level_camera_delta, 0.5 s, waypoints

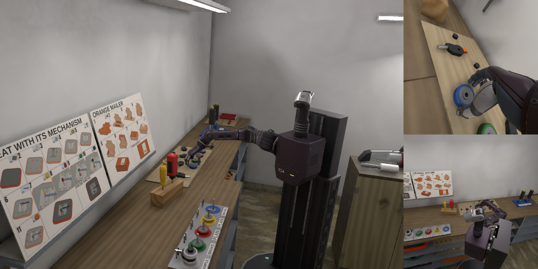R -19 783 1763, 0 100 0, -94 0 -34, 56, tips 13 5 105, 20 74 105, 5 74 106, -8 34 55, -18 33 50. Base. Camera 817, 1 32 95, 100 -4 0

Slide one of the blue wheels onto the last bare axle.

R499509500500500500485t500507500i500491500m500490500r500500500l500500500
